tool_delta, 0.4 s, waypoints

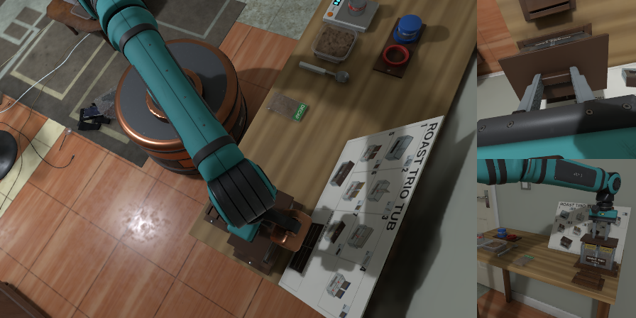R -84 699 128, 0 100 1, 48 0 88, 43. Camera 1640, -17 92 35, 98 18 0

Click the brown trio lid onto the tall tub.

R499500518500501500490
